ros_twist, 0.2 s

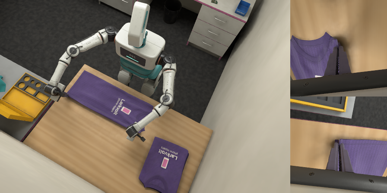R 542 -361 833, -31 0 -95, -95 0 31, 4. L 526 258 834, -31 0 -95, 95 0 -31, 3. Base. Camera 941 413 2456, -39 -13 -91, -47 88 8

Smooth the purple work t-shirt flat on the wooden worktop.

right_twist: {linear: {x: 0.011, y: -0.002, z: -0.027}, angular: {x: 0.00, y: 0.00, z: 0.00}}
right_gripper: {position: 0.000}
left_twist: {linear: {x: 0.010, y: 0.001, z: -0.025}, angular: {x: 0.00, y: 0.00, z: 0.00}}
left_gripper: {position: 0.002}
cmd_vel: {linear: {x: 0.000, y: 0.000}, angular: {z: 0.00}}
